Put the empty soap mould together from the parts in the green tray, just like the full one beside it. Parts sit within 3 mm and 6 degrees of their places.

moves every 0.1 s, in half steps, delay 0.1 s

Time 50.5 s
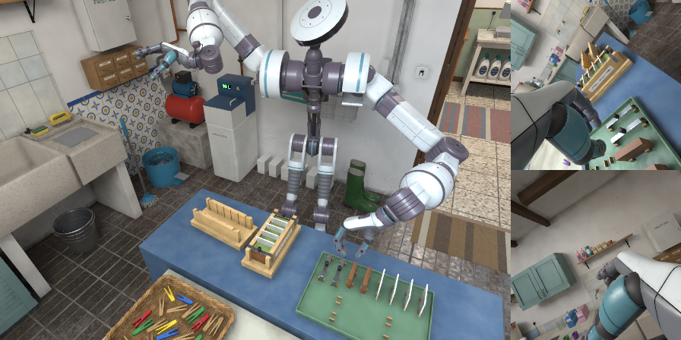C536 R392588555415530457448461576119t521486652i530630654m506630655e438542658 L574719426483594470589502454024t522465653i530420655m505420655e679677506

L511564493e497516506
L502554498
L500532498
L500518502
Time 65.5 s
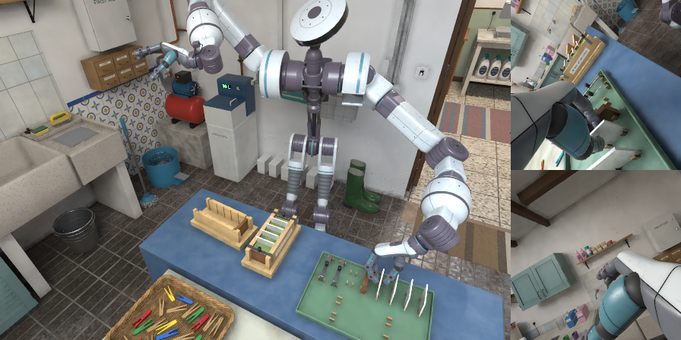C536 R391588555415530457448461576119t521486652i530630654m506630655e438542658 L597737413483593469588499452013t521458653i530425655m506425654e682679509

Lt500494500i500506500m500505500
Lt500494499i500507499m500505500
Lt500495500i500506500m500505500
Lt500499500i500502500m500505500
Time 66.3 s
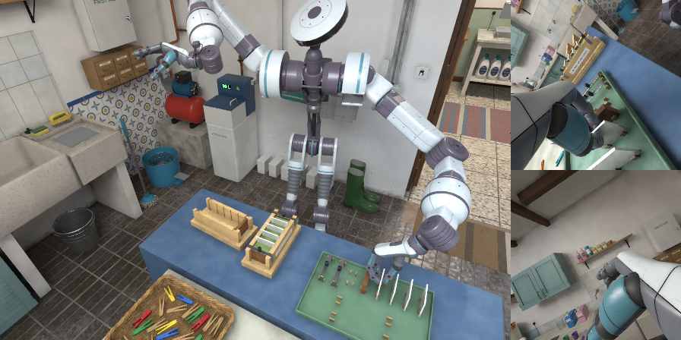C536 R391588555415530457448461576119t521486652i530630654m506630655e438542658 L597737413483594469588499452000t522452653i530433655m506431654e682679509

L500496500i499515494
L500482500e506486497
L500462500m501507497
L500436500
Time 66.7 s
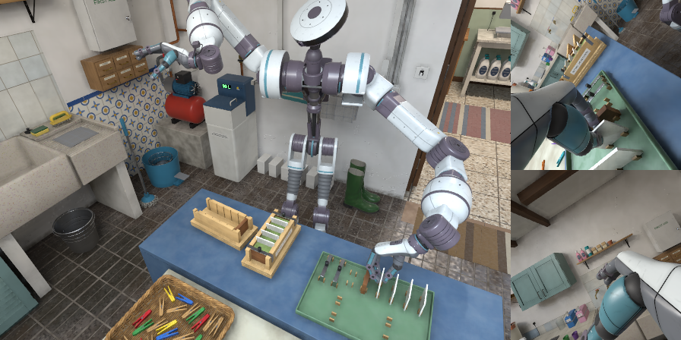C536 R391588555415530457448461576119t521486652i530630654m506630655e438542658 L597734413484593469588499452000t521451653i529433655m505432654e682678509

L498420502
L489410507
L474412515
L453424526e501476488
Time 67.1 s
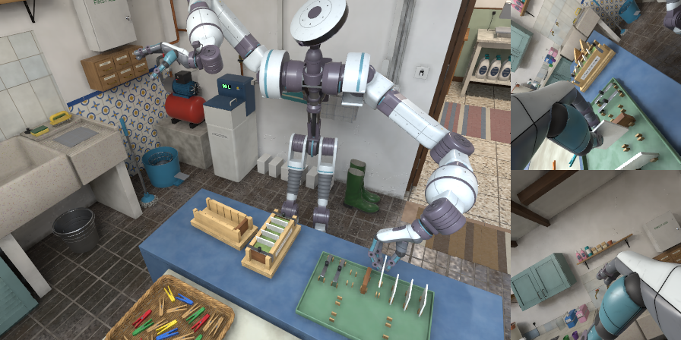C536 R392588555415530457448461576119t521486652i530630654m506630655e438542658 L596718414484593468588499452000t521451653i529433655m506432654e684673508

L436440536500502500500e494482487
L421464546e486496488
L412482551502502502500e478508489
L406494554502504502500e472514487
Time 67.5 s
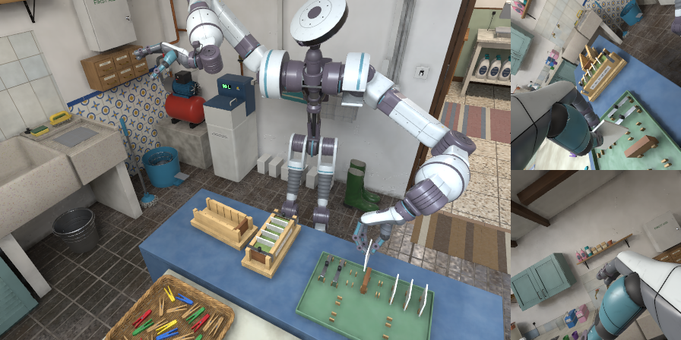C536 R391588555415530457448461576119t521486652i530630654m506630655e438542658 L581707422484593468587499452000t521451653i529433655m506432654e683669505

L404498554e468516486
L404500556e466516484
L404500556500502502500e462518483
L406498556500504502500e457516481
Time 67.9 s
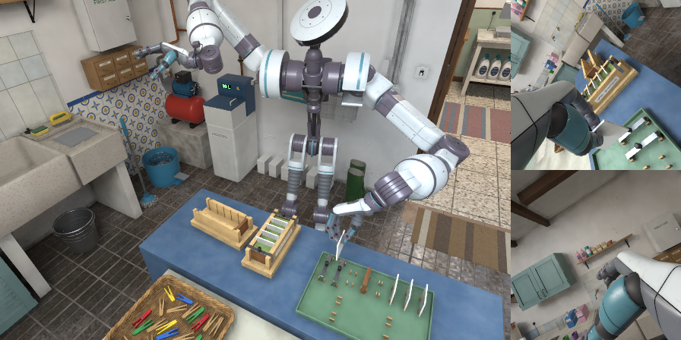C536 R391588555415530457448461576119t521486652i530630654m506630655e438542658 L561707433483594469587499450000t521451653i529433655m506432654e677672502

L404498554e453516480
L404500556e449516478
L406502556502502500500e445518479
L406500556e441516479
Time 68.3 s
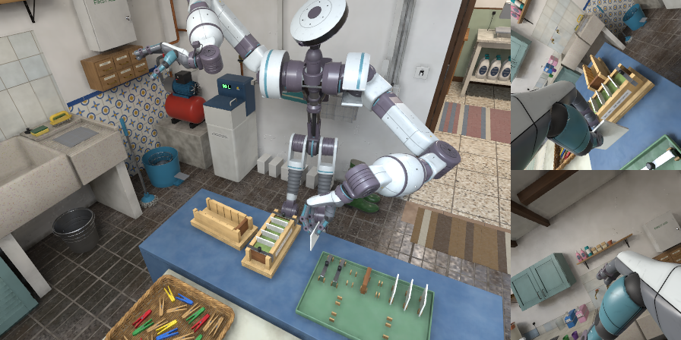C536 R391588555415530457448461576119t521486652i530630654m506630655e438542658 L541706445482594470586500449000t521451653i529433655m506432654e667676498

L404498556500504502500e439516479
L404500556e435516482
L404500556e431516482
L404498554500502502500e427512483
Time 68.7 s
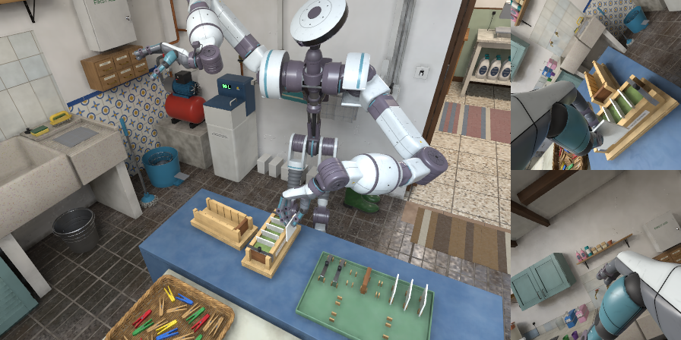C536 R391588555415530457448461576119t521486652i530630654m506630655e438542658 L521706456482594470585500447000t521451653i529433655m506432654e654679493

L406500556500504500500
L406498554
L404498556500502502500
L404500556500502502500
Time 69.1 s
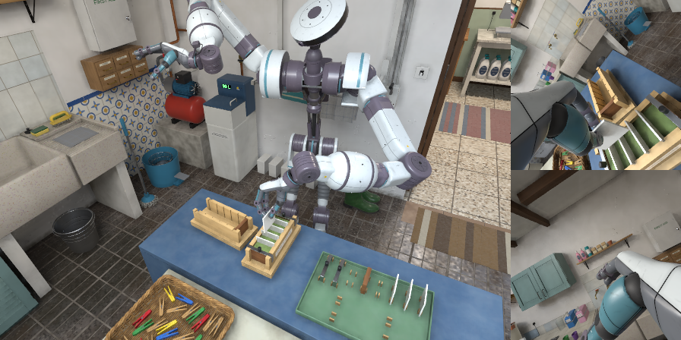C536 R391588555415530457448461576119t521486652i530630654m506630655e438542658 L501706467482594471584500446000t521451653i529433655m506432654e638681490

L406500556
L406498556500504502500
L406500556
L412502551e417500500
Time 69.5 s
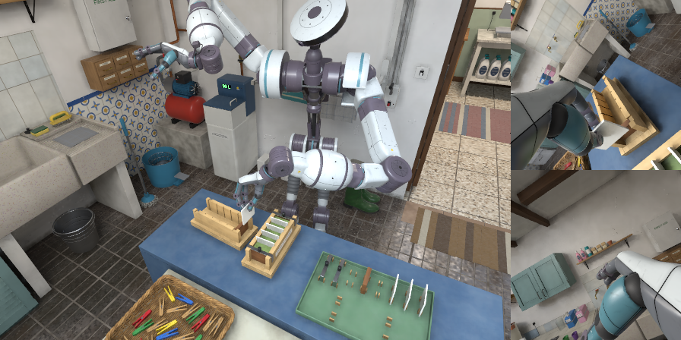C536 R391588555415530457448461576119t521486652i530630654m506630655e438542658 L483706477481594471583500445000t521451653i529433655m506432654e620683488

L421506546500502500500
L447520531
L474528517
L495522505t502479491i500516493m500506497
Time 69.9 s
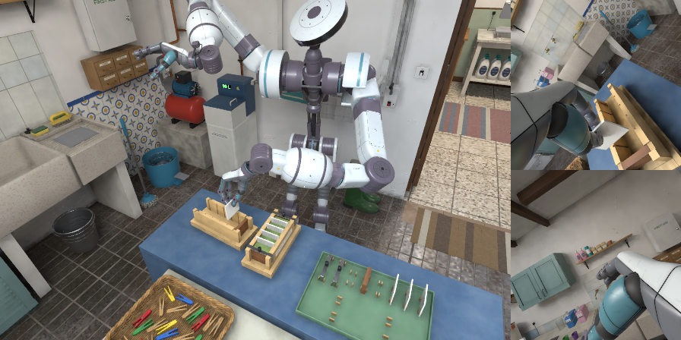C536 R391589555415530457448461576119t521486652i530630654m506630655e438542658 L466709487481594472582500443000t521451653i529433655m506432654e605684489

hold
hold
hold
L500506500500500504500
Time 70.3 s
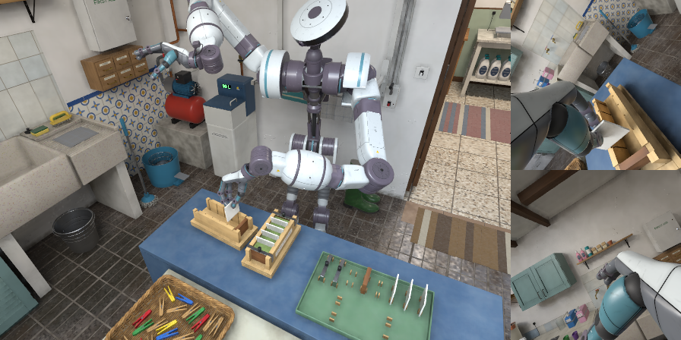C536 R392588555415530457448461576119t521486652i530630654m506630655e438542658 L466710487480594472582501443000t521451652i530434654m506432654e605685489

L500512500503500506500
L504518500503500508500
L502514500503500508500
L502510502
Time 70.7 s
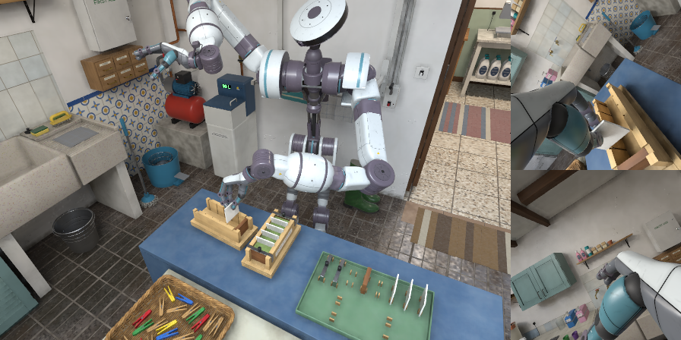C536 R391588555415530457448461576119t521486652i530630654m506630655e438542658 L466713487476593473582505443000t521451652i530434654m506432654e607688491

hold
hold
hold
L498500500500498502500
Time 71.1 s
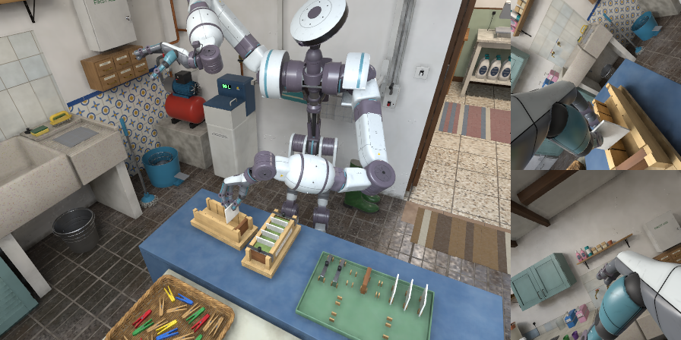C536 R391588555415530457448461576119t521486652i530630654m506630655e438542658 L466714487475593474582506443000t521451652i530434654m506432654e608690491

L498500500500496502500
L500502500500496502500
hold
L500500502
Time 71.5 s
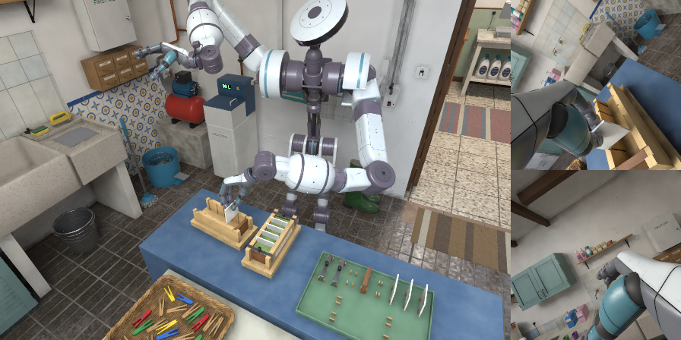C536 R391588555415530457448461576119t521486652i530630654m506630655e438542658 L466714487474593474583507445000t521451652i530434654m506432654e608690492

hold
L500500500
L500504500
L500506500
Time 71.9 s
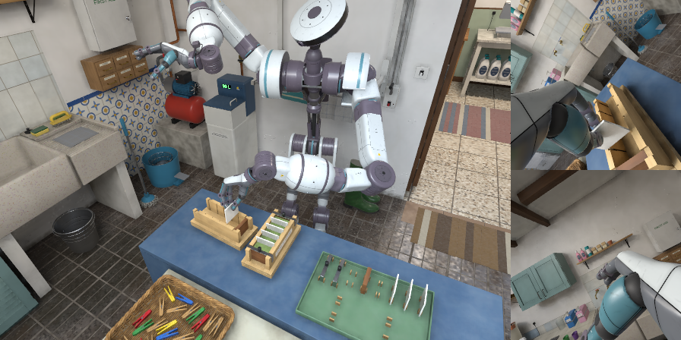C536 R391588555415530457448461576119t521486652i530630654m506630655e438542658 L466714487474593474583507445000t521451652i530434654m506432654e608690492

L500508500
L500508500
L500508500
L500508500
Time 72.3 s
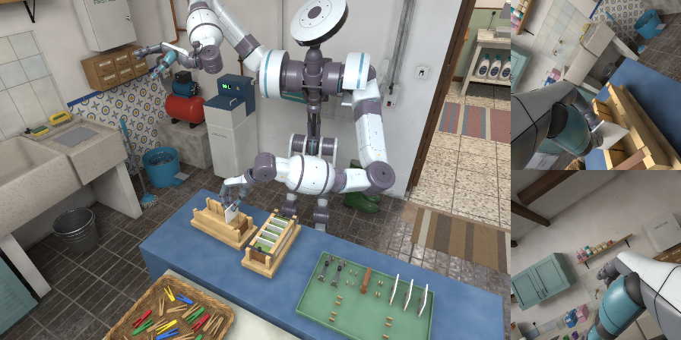C536 R391588555415530457448461576119t521486652i530630654m506630655e438542658 L466715488474593474583507445000t521451652i530434654m506432654e608691492

hold
hold
hold
L500504500
L500510500
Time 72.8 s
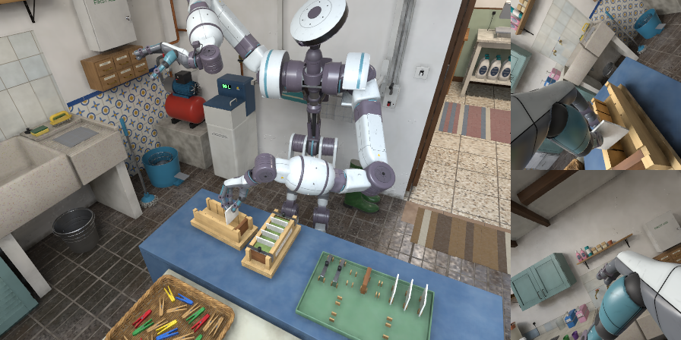C536 R391588555415530457448461576119t521486652i530630654m506630655e438542658 L466716488474593474583507445000t521451652i530434654m506432654e609692493

L500518500
L500522500
L500528500
L500532500
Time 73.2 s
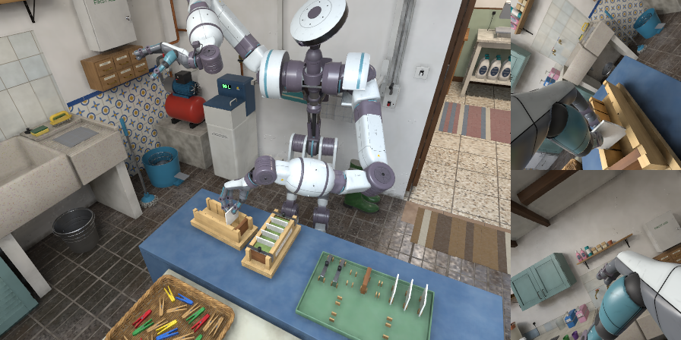C536 R391588555415530457448461576119t521486652i530630654m506630655e438542658 L466720488474593474583507445000t521451652i530434654m506432654e609693493

L500534500
L500534500
L500528500
L500524500
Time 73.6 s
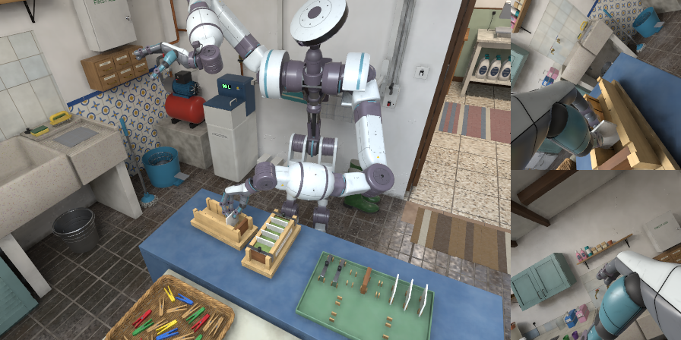C536 R391588555415530457448461576119t521486652i530630654m506630655e438542658 L466726487475593474583507445000t521451652i530434654m506432654e609696495

L500518500
L500514500
L500506500
hold
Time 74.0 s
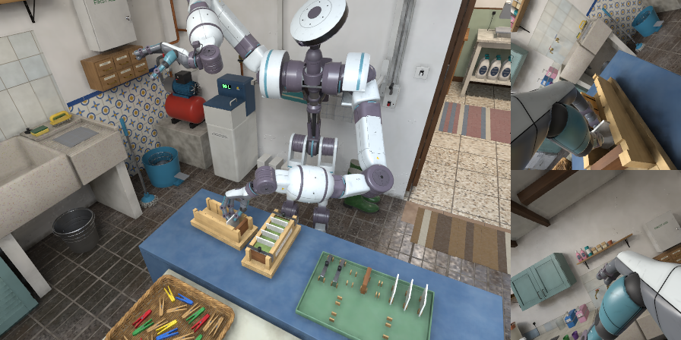C536 R391588555415530457448461576119t521486652i530630654m506630655e438542658 L466730487474593474583507445000t521451652i530434654m506432654e610698497

hold
Lt502484495i499511496m501505498
Lt501495498i500504498m500502499
Lt500501500i500499500m500499500
L500504500
Li500499500m500499500
Lt500501500i500499500m500499500
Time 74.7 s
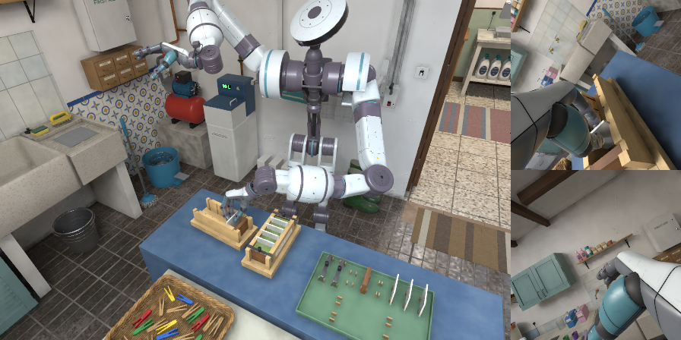C536 R391588555415530457448461576119t521486652i530630654m506630655e438542658 L466731488474593474583507445002t521453653i531432654m506430654e610698497

Lt500503500i500497500m500497500
Lt500506500i500493500m500494500
Lm500496500
Lt500503500i499496500
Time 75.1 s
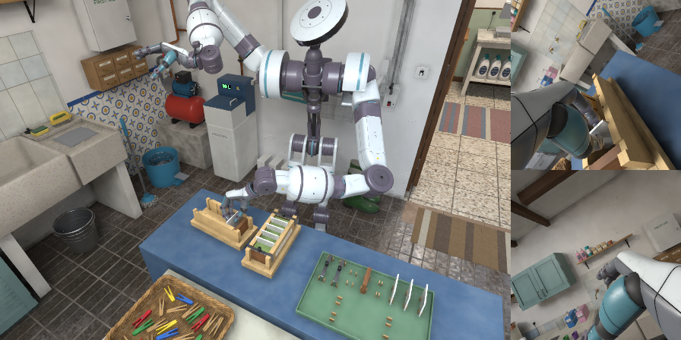C536 R391588555415530457448461576119t521486652i530630654m506630655e438542658 L466731488474593474583507445008t521456653i531429654m506427654e610698497

L500496500
L500480500
L502462500
L509438495
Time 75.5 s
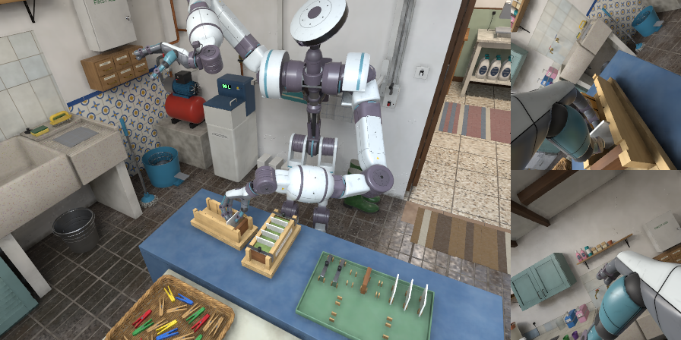C536 R391588555415530457448461576119t521486652i530630654m506630655e438542658 L466730488474593474583507445014t521459653i530425654m506425654e610697496

L523428487
L549438470
L575466455502498498500e564472482
L592486444502498498500
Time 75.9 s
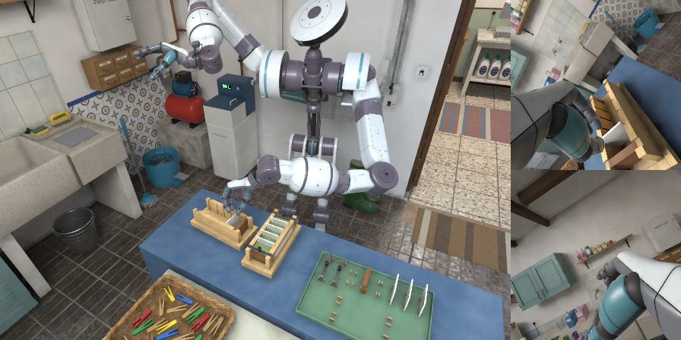C536 R391588555415530457448461576119t521486652i530630654m506630655e438542658 L471716485474593473583507445014t521459653i530425654m506425654e613692493

L596496442500498498500
L596502444500498496500
L596500444
L594500444
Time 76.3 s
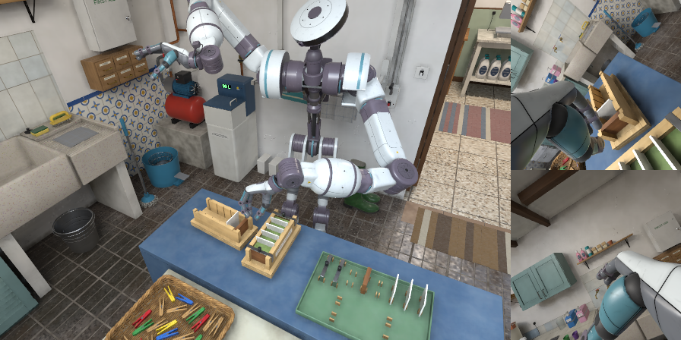C536 R392588554415530457448461576119t521486652i530630654m506630655e438542658 L491715473476593473584506447014t521459653i530425654m506425654e631689492

L594502444500498498500
L596500444
L596500442500498496500e572476511
L596500442500498496500e568474512
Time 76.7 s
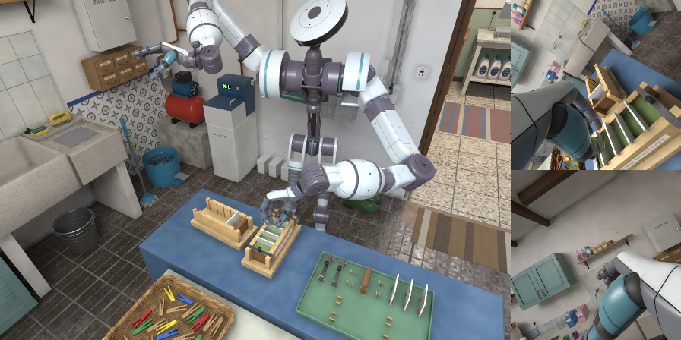C536 R391588555415530457448461576119t521486652i530630654m506630655e438542658 L511715462477593472585505447014t521459653i530425654m506425654e647686494

L594500444e564478514
L596502444500498498500
L596502444500498498500
L596498444500498498500
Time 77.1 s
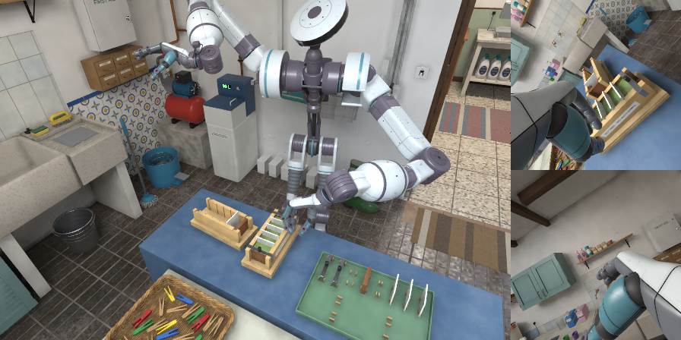C536 R391588555415530457448461576119t521486652i530630654m506630655e438542658 L531715450479594472586504448014t521459653i530425654m506425654e661682498

L594502444500498496500
L594500442500496496500
L594500442e544476515
L596500444500498498500e542474513
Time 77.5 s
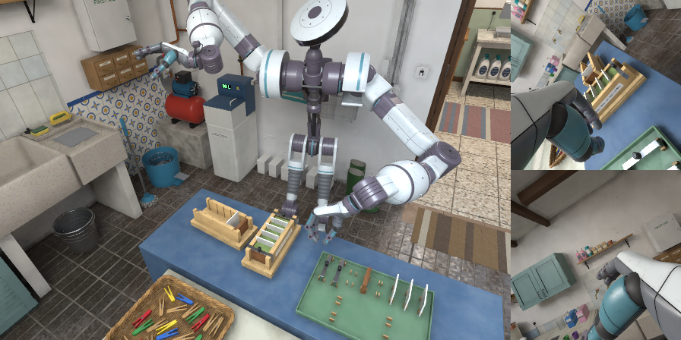C536 R392588555415530457448461576119t521486652i530630654m506630655e438542658 L551715438481594471586502450014t521459653i530425654m506425654e672678502

L596500444500498496500
L596502444
L592504444498498496500
L583518452
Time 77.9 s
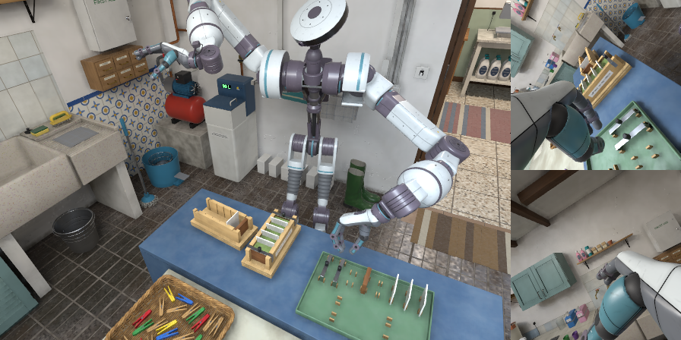C536 R391588555415530457448461576119t521486652i530630654m506630655e438542658 L571715427482594471587501451014t521459653i530425654m506425654e679674505

L568536461500498498500
L543554475e507506507
L521562487500498498500
L506558497
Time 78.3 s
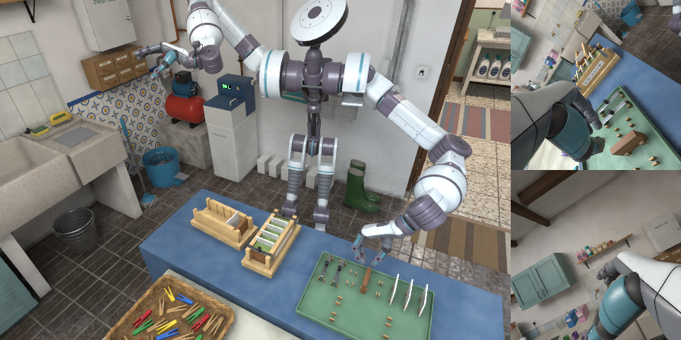C536 R392588555415530457448461576119t521486652i530630654m506630655e438542658 L586721419483594470587501452014t521459653i530425654m506425654e682674507

L500544502
L500524502
hold
L500500500
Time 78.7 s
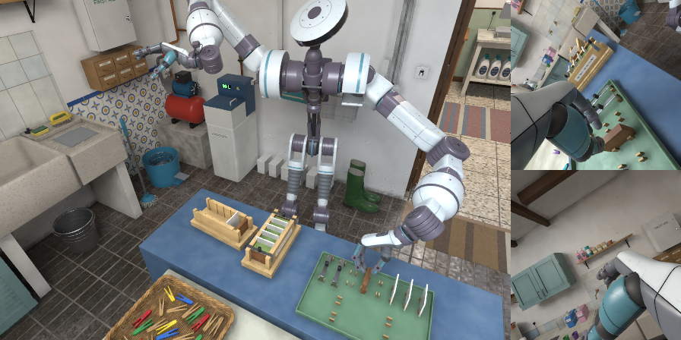C536 R391588555415530457448461576119t521486652i530630654m506630655e438542658 L587731419484594470588500452014t521459653i530425654m506425654e682677508

hold
L498504500t500503500i500497500m500497500
L500518500
L500532498
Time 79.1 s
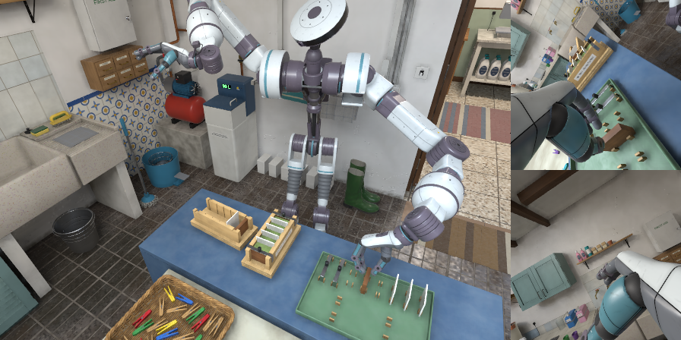C536 R391588555415530457448461576119t521486652i530630654m506630655e438542658 L587731418484594470588500452016t521460653i530424654m506424654e682677508

L500538498500502500500
L498534500
L498530500
L500524500
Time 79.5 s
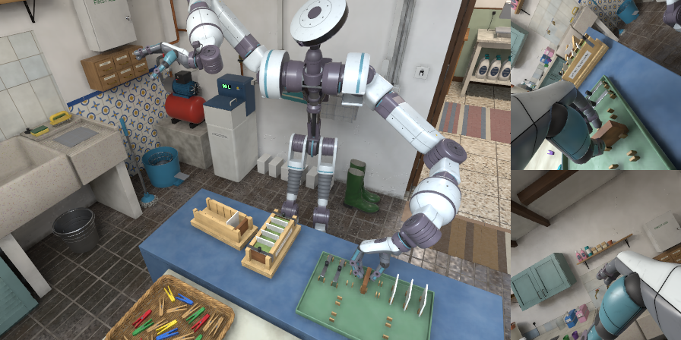C536 R391588555415530457448461576119t521486652i530630654m506630655e438542658 L587739418484594470587500451020t521462653i530422654m506422654e680680508

L502514500
hold
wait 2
Lt501497500i500503500m500503500
Lt501496500i500504500m500504500
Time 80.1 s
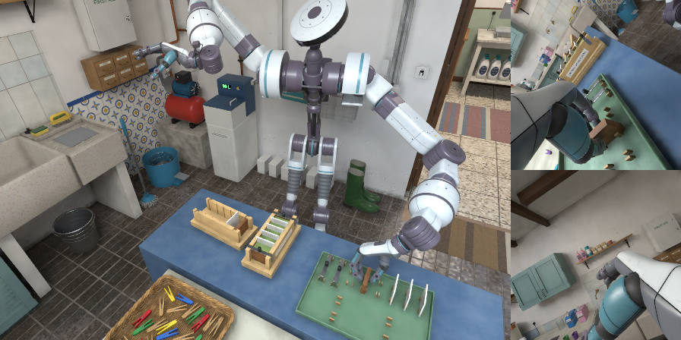C536 R391588555415530457448461576119t521486652i530630654m506630655e438542658 L587741418484594470587500451020t521462653i530422654m506422654e680681509

Li500504500m500504500
Lt500497500i500505500m500505500
Lt500500501i500504500m500505500
Lt500502500i500505500m500499500
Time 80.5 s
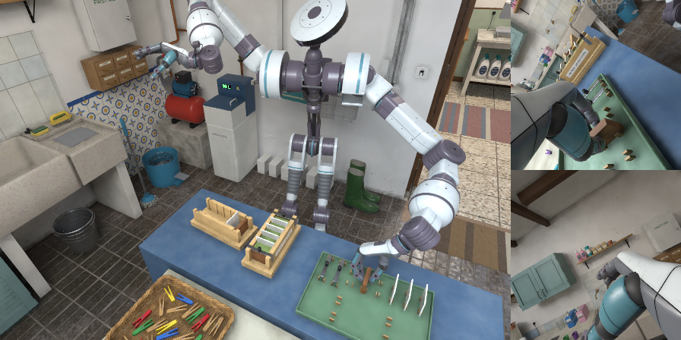C536 R391588555415530457448461576119t521486652i530630654m506630655e438542658 L587741418484594470587500451012t521459653i530427655m505427655e680681509

Lt501492498i500504499m500501499
L500502500t502482494i500508496m501503498
Lt503475491i500512494m501507497
Lt502478492
